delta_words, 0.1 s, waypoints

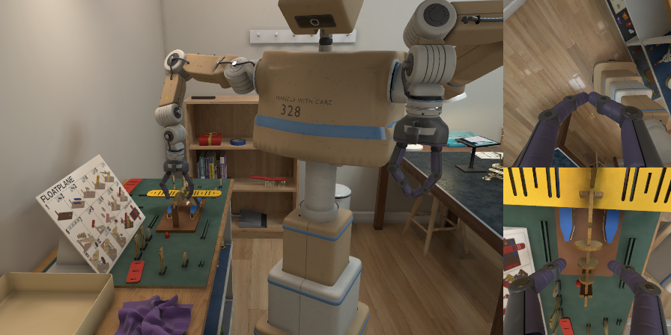R -281 546 1328, -1 100 -2, 100 1 -3, 59, tips 0 -38 146, 0 37 147. L 309 274 685, 0 100 0, -85 0 52, 0, tips 0 9 145, 0 -5 146. Base. Camera 667, 0 31 95, 100 1 0

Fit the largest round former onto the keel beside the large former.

R right 2 up 19 near 4 tipaway 0 open 1t500500500i500501500 L right 1 tipaway 0 open 1t500498499i500504498 B500500500
